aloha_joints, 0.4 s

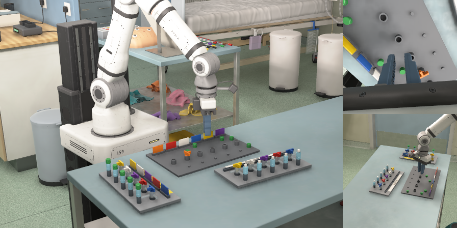R joints -13 14 118 0 47 -41, 485 101 947, 1 0 -100, 81 -58 1, 15. Torso joints 445. Base. Camera 1713 -1031 1604, -74 59 -34, 63 77 -3
[-0.235, 0.252, 2.065, -0.004, 0.812, -0.714, 0.14, 0.445, 0.000, 0.000, 0.000]

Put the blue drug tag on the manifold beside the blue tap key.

[-0.347, 0.144, 2.282, -0.005, 0.709, -1.083, 0.14, 0.445, 0.000, 0.000, 0.000]
